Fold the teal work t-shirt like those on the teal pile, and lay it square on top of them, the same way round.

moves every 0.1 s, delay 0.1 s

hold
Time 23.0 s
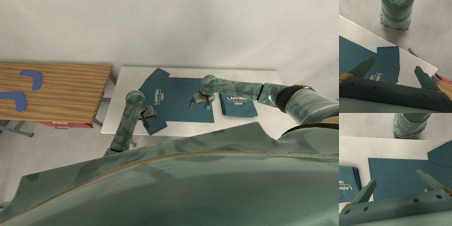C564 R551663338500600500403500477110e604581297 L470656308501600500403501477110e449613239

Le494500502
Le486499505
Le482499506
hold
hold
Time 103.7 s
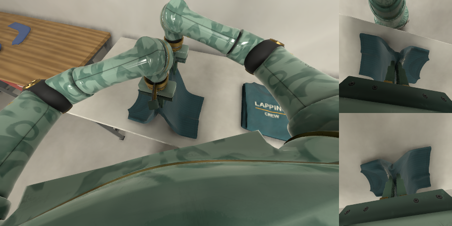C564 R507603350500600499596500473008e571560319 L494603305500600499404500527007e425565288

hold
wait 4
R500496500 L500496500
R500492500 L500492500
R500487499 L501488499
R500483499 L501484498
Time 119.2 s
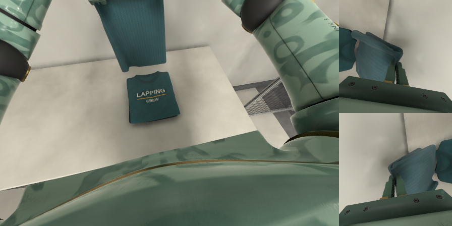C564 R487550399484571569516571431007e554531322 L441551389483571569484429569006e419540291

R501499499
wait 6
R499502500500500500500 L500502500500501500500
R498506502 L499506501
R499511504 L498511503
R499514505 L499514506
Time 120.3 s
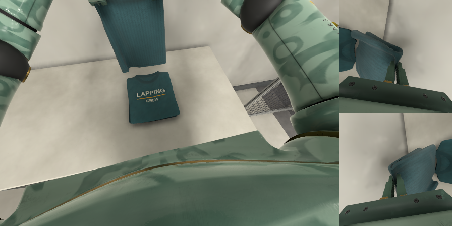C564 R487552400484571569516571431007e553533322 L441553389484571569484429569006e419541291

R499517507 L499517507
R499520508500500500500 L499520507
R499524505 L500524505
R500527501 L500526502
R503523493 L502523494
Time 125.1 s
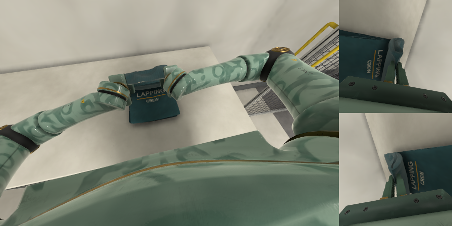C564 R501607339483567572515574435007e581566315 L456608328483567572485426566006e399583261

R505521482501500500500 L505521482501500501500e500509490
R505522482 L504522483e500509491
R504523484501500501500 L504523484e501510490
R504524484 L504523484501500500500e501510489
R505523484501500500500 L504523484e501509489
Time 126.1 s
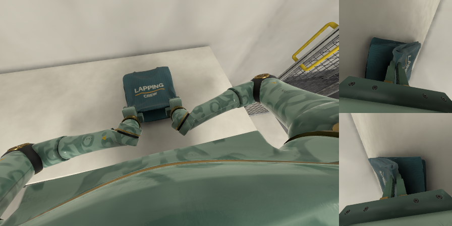C564 R506631323482565574515576437007e582582306 L460632312482565574485424563006e400593251

R501509494501500500500 L501509494
hold
L500501499
R501499500
hold
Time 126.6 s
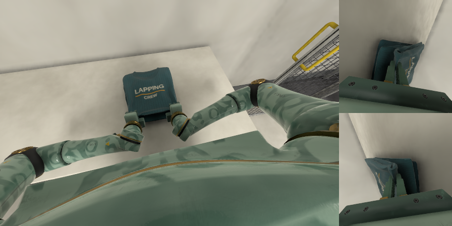C564 R506635321482564575515577438007e581583305 L461635310482564574485424563006e401594250

hold
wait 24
R500500499 L500500499
R501501498500501500500 L501501498
R502502496 L502502496501500500500
R502502495 L502502495
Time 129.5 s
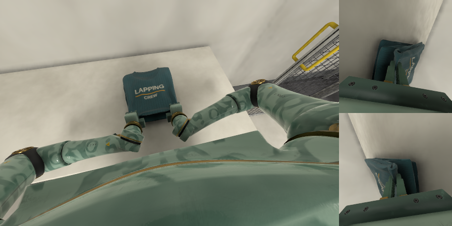C564 R507635320482564575515577438007e582584305 L461636309482564575485423562006e401594249

R502502495 L502503495
R502503495 L501503496
R502504495e499501500 L501503496
R501504496 L501504496
R501503496 L501504496
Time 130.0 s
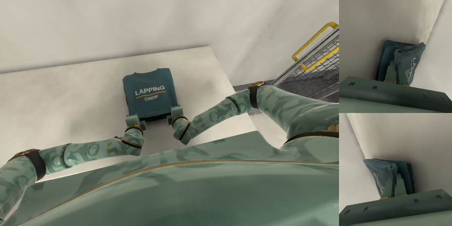C564 R507637318482564575515577438007e581585304 L462638307482564575485423562006e401595248

R501504496 L501504496
R501504497 L501504496
R501503497 L500503497
R500500500 L500499500
R500499500
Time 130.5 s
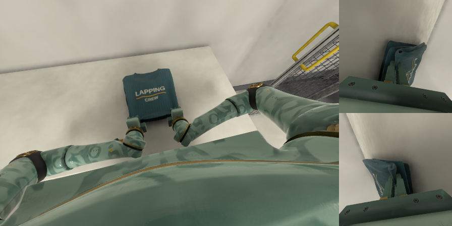C564 R507638317482564575515577438007e581586303 L462639306482564575485423562007e402596247

hold
hold
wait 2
R500498500500500500519 L500498500499500499520
R500496500 L500496499
R501500497 L500496500500500500500
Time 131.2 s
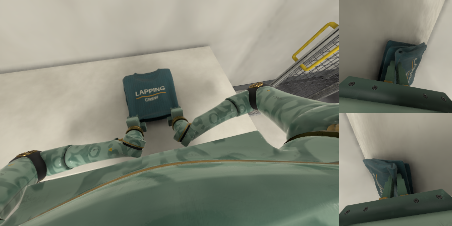C564 R507637317482564575514577438026e581586304 L462638306483564575485423562024e401596248

R501499499499500500500 L500498500
R501497498498500499500 L500497498499500500500
R501495495496500499500 L501495495496500499500
R501492492494500499500 L502492492494500499500
R502490490492500498500 L502490489492501498500
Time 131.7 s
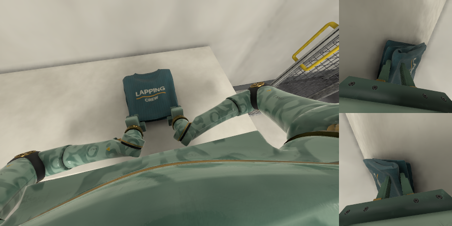C564 R508636315483567572515574435026e583585304 L462636305483567572484426566026e401596247

R503489488490500498500 L503489488490500498500
R503488487489500498500 L502488487489500498500
R508487491490501498500 L496488488490500498500
R514488495490501497500 L489488489490500498500
R518488497489501497500e517482506 L484488490489500498500e486489498
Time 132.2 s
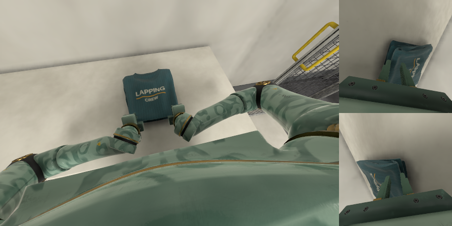C564 R512629310487581557518558421026e587583304 L461629297487581557482442579026e400596244

R521488499489501498500e520479506 L481488491489500498500e482486499
R522489499489500498500 L481489491490500498500e481485498
R521489498489500497500 L481489491490500498500
R521488498490501497500 L480488491489500498500
R521487499490501497500 L480488491489500498500
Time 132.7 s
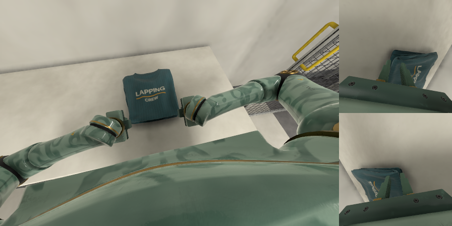C564 R523623309491592539520540411026e598571306 L450623293491591539480460589026e390587243

R521487499489500498500 L481488490489501497500
R521488498489500498500 L481488490489501497500
R520488498490501497500 L482488490490500498500
R518489499491501498500 L483489491491500498500
R515491499493500498500 L486491494493500499500
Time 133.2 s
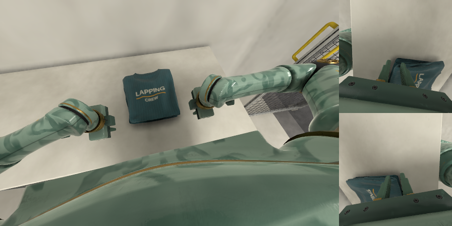C564 R533616308495597523520523405026e609561303 L441617288496597523479476595026e380576241

R511494499495500499500 L491494496495500499500
R505497499497500499500 L496497498497500499500
R501499500
hold
L500500499
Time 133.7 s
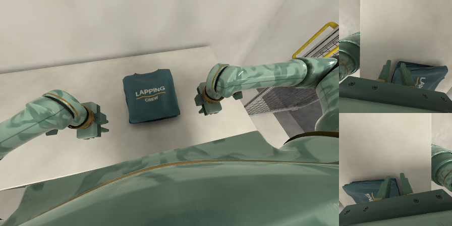C564 R537614308496599516521517404026e611558302 L438615286497599517479483596026e378573240

hold
hold
R500500500 L500501500
R500501500
hold
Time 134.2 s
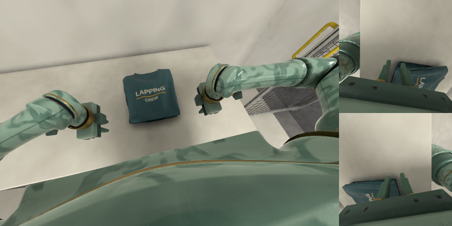C564 R537615308497599516521517404026e611559302 L438615286497599517479483596026e378573240

R500500500
hold
L500500500
R503498501500500500540 L498498500499500501540
R506494502499500500540 L494495499499500500540
R510491503498500500540 L490491499498500500540
R514489504497500499540 L486489498497500500540
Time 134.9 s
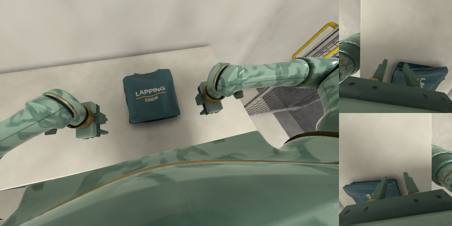C564 R539613309497599515521516404068e613556301 L436614286497599515479484597068e377571239

R516488504497500499540 L484488498497500500540
R515487505497500500513 L484487498497499500513
R515488505497500500500 L485487498497500499500
R516488505497500499500 L484487498497500499500
R515488504498500499500 L485489498497500500500
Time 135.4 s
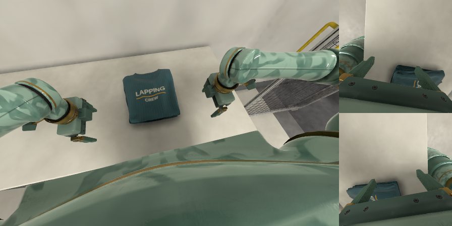C564 R547607311497599510521510403110e621550296 L428607285498599510479490597110e372562234

R512490504498500499500 L488491499497500500500
R508493503 L492493499
hold
hold
hold
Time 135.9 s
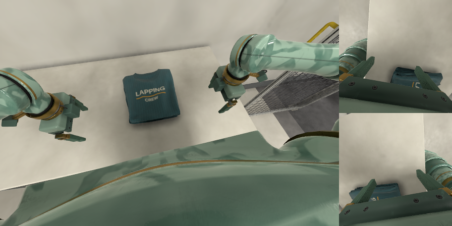C564 R551603313498600507521508403110e623548293 L423604285498600507479493598110e371559233

hold
hold
hold
hold
hold
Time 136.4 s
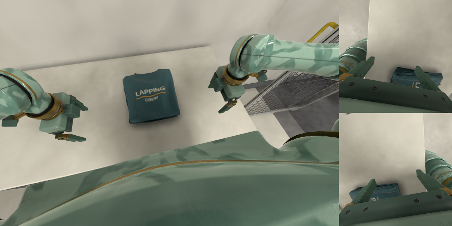C564 R551603313498600507521508403110e623548293 L423604285498600507479493598110e371559233

hold
hold
hold
hold
hold
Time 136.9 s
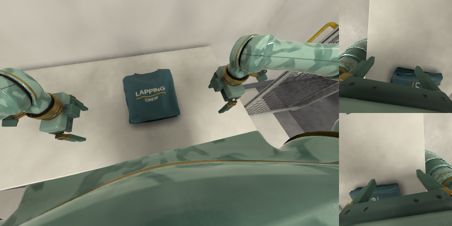C564 R551603313498600507521508403110e623548293 L423604285498600507479493598110e371559233

done
